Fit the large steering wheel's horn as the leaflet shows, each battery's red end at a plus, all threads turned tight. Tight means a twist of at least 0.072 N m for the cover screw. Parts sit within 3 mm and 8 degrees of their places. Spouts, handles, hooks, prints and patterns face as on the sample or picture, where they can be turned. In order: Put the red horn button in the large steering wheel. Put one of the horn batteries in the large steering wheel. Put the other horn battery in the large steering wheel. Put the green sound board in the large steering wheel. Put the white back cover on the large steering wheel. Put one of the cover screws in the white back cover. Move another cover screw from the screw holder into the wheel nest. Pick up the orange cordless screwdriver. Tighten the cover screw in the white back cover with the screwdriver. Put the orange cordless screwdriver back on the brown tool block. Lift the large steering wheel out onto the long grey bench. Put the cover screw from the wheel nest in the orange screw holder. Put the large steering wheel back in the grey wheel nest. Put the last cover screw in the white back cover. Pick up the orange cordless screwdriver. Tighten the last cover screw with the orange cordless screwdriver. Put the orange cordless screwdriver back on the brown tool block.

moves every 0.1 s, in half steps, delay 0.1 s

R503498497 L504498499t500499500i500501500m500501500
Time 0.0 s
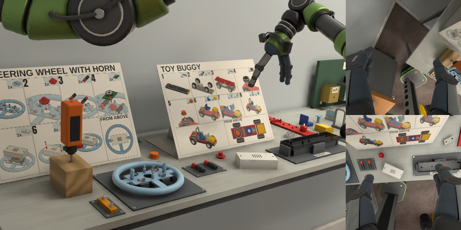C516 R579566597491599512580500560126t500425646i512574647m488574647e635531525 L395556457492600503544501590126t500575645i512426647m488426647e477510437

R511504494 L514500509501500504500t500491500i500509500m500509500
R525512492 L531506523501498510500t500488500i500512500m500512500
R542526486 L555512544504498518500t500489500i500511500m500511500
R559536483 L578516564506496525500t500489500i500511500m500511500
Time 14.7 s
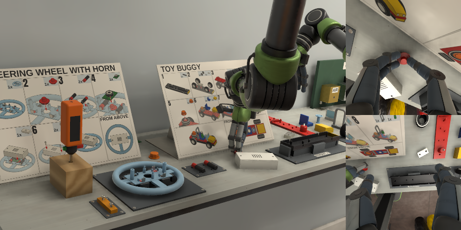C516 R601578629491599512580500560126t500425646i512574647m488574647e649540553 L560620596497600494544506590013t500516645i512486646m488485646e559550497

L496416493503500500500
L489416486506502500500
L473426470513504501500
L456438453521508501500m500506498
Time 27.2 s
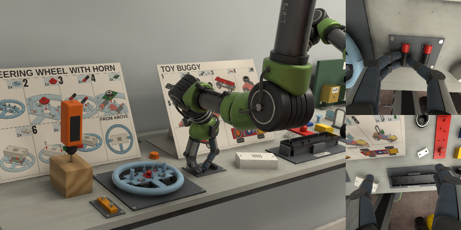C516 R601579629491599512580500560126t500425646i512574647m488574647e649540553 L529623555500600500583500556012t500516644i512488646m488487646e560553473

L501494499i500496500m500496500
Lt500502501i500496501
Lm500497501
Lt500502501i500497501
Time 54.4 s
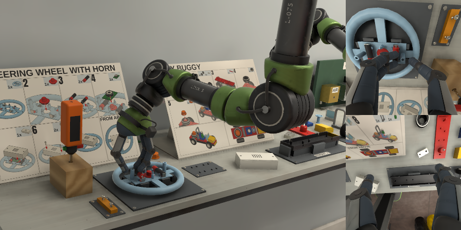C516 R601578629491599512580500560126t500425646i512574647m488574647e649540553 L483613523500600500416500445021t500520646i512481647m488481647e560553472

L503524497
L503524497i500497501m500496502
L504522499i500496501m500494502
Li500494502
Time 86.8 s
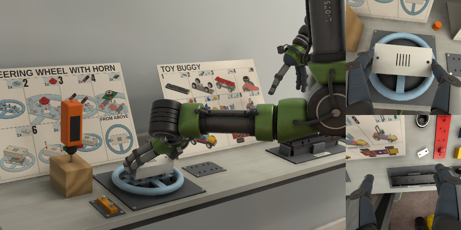C516 R601578629491599512580500560126t500425646i512574647m488574647e649540553 L495612529460575553580501559111t500564646i512435647m488435647e584550466

L497504503497500497500
L496504504492500494500
L496504504487500490500
L497506503484500487500
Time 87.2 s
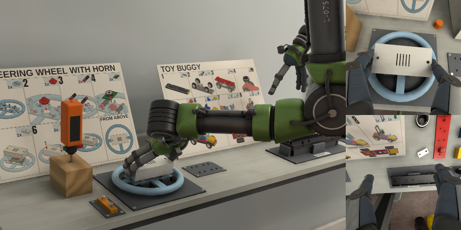C516 R601578629491599512580500560126t500425646i512574647m488574647e649540553 L494613529461577551580501559111t500564646i512435647m488435647e582550466

L499508501486500489500
L500510500490500493500
L501510499
hold
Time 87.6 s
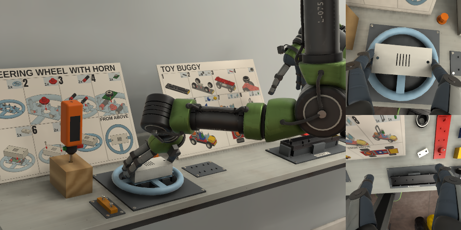C516 R601578629491599512580500560126t500425646i512574647m488574647e649540553 L494615530466582545581501559111t500564646i512435647m488435647e579551466

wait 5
L500502497
hold
hold
hold
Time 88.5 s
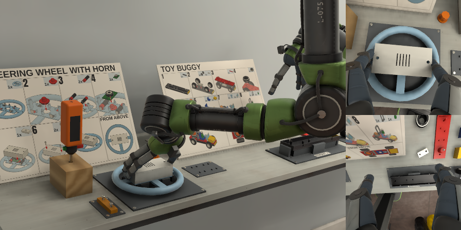C516 R601578629491599512580500560126t500425646i512574647m488574647e649540553 L494615529466583545581501559111t500564646i512435647m488435647e578551466

Lt500491502i500509502m500510502
Lt500497501i500503501m500503501
Lt500501500i500499500m500499500
Lt500502500i500498500m500498500
Lt500503500i500497500m500497500
Lt500504500i500496500m500496500
hold
Li500499500m500499500
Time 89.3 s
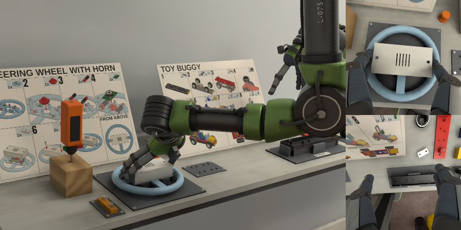C516 R601578629491599512580500560126t500425646i512574647m488574647e649540553 L494616529466583545581501559122t500569645i512430647m488430646e578551466

Lt500501500
Lt500501500
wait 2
L500482500
L497464500
L494444500499502501500
L489434500497504503500t500495500i500504500m500505500
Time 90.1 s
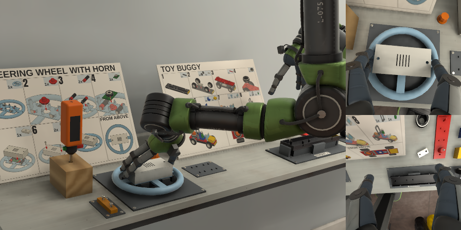C516 R601578629491599512580500560126t500425646i512574647m488574647e649540553 L494613529466583545581501559124t500571645i512430647m488430646e579551466

L484438499493510507500t500488500i500512500m500513500
L482450496490516513500t500488500i500512500
L483464491484524518500t500488500i500511500m500512500
L486476486482530524500t500488500i500511500m500512500
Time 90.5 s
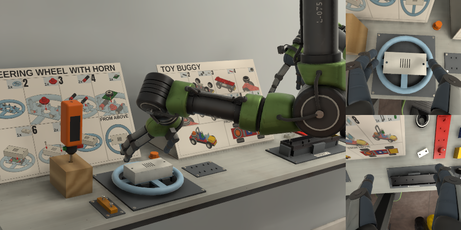C516 R601578629491599512580500560126t500425646i512574647m488574647e649540553 L491603529465583544583506555104t500561646i512440647m488441647e577551466

L487480484479532527500t500488500i500512500m500512500
L487480482477532528500t500488500i500512500m500512500
L487480484477532528500t500488500i500512500m500512500
L486480483476532530500t500488500i500512500m500512500
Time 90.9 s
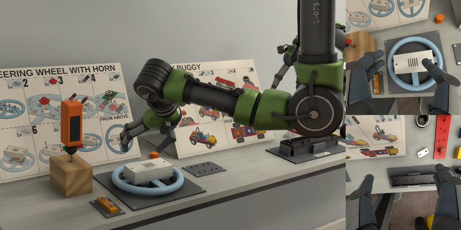C516 R601578629491599512580500560126t500425646i512574647m488574647e649540553 L489600527460582541589524538077t500548646i512453647m488454646e576551466

L487480484476530530500t500488500i500512500m500512500
L487480484476530532500t500488500i500512500m500512500
L487482484476530530500t500488500i500512500m500512500
L484484484476530530500t500488500i500512500m500512500
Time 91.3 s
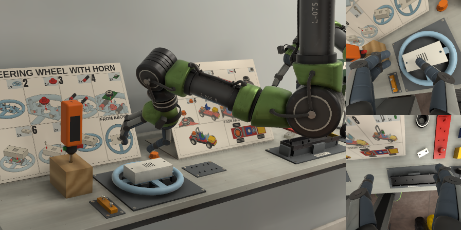C516 R601578629491599512580500560126t500425646i512574647m488574647e649540553 L486596525453580537588544517050t500534646i512466647m488467647e575551466

L484486484474530528500t500487500i500512500m500512500
L483486486474532525500t500498500i500505500m500504500
L483490483472532523500t500495498i500504499m500504499
L480492483472534520500t500496500i500504500m500503500
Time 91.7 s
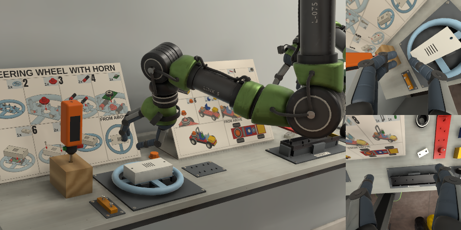C516 R601578629491599512580500560126t500425646i512574647m488574647e649540553 L483594522447577535581559494024t500520646i512479647m488480647e575551465

L482494484470534518500t500496499i500503499m500502499
L482496484469534517500t500493498i500505498m500505498
L482498484469534517500t500499500i500503500m500503500
L480500483469534517500t500498500i500502500m500501500
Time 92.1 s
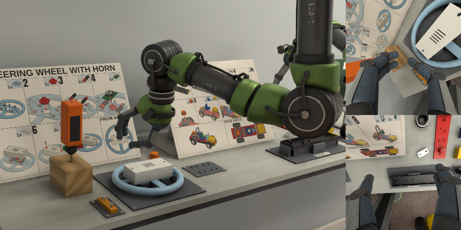C516 R601578629491599512580500560126t500425646i512574647m488574647e649540553 L480593520445577533570564468017t500517645i512482646m488483646e573552465

L482500484469534517500t500495498i500504499m500503499
L483502483469534517500t500501501i500500501m500500501
L483504483469534517500t500498500i500502500m500502500
L483506483469534517500t500495499i500504499m500504499
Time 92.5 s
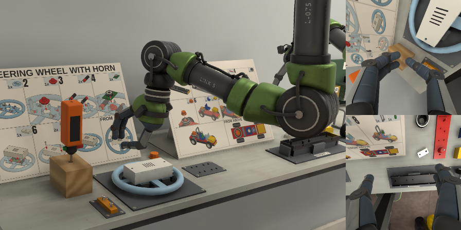C516 R601578629491599512580500560126t500425646i512574647m488574647e649540553 L476593517444577530555562444010t500513643i512486645m488485645e571552466

L483508483469534517500t500502501i500499501m500500501
L483508483470534515500i500498501
L484510482470534515500
L484512482469534514500t500503501
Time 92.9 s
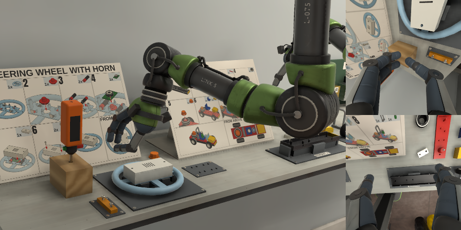C516 R601578629491599512580500560126t500425646i512574647m488574647e649540553 L473595514442577528536554424011t500514645i512486646m488486646e571552465

L486514480467534515500
L486514480467534515500
L489514480469534514500
L489516480469534514500
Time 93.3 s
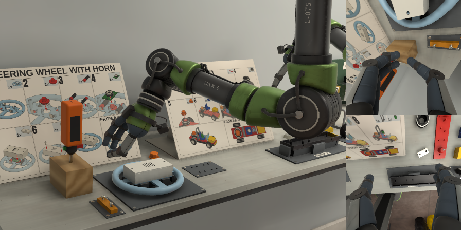C516 R601578629491599512580500560126t500425646i512574647m488574647e649540553 L470597511441577525515541410015t500516646i512485647m488485647e572552464

L492514480469534514500
L493516479467536513500
L494512477467536510500
L494510477467534507500
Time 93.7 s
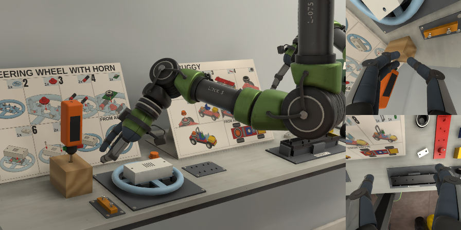C516 R601578629491599512580500560126t500425646i512574647m488574647e649540553 L469600508440577523493524403015t500516646i512485647m488485647e574551463

L496506476469534500500
L497504477470534493500
L497500477472532486500
L499498479472532480500
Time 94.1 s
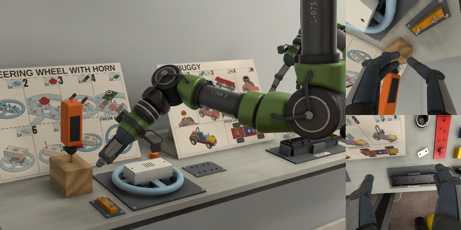C516 R601578629491599512580500560126t500425646i512574647m488574647e649540553 L468601505444580521473506404015t500516646i512485647m488485647e576551462

L500496480473532476500
L501496479475532474500
L504498476476532473500
L504498476477532472500
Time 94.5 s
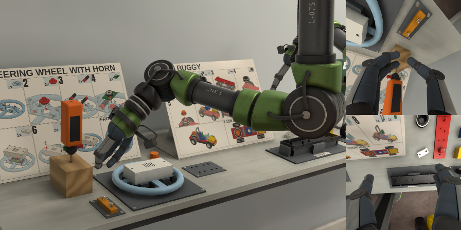C516 R601578629491599512580500560126t500425646i512574647m488574647e649540553 L468601501459590516455496411015t500516646i512485647m488485647e574552465

L507500476480534472500
L507502476482534470500
L509502475483534469500
L510504476483534469500
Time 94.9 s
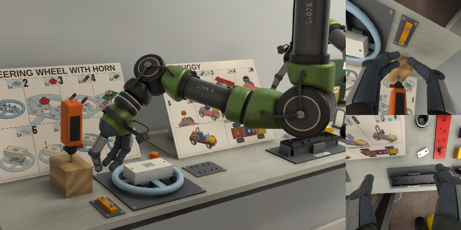C516 R601578629491599512580500560126t500425646i512574647m488574647e649540553 L469602498475596512440494420015t500516646i512485647m488485647e571552467

L511508475486532469500
L513514476489530472500
L513526479492522477500
L514538483496516484500
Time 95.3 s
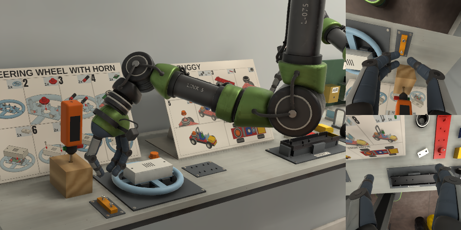C516 R601578629491599512580500560126t500425646i512574647m488574647e649540553 L471603494494600506425500434015t500517646i512485647m488485647e567553470

L511544489497508492500
L510542493
L507530496
hold
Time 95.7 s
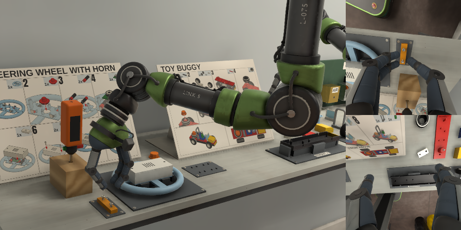C516 R601578629491599512580500560126t500425646i512574647m488574647e649540553 L473610491504600503420505441015t500517646i512485647m488485647e566553470

hold
hold
hold
L501510499
L503524500
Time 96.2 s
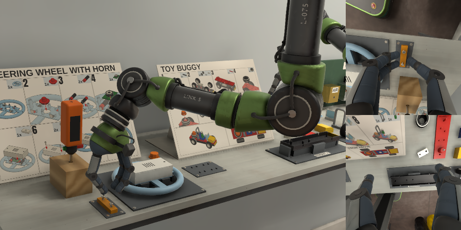C516 R601578629491599512580500560126t500425646i512574647m488574647e649540553 L473612491504600503420505441015t500517646i512485647m488485647e566553470

L503536500501502499500
L501540501
L501536501
L501528499
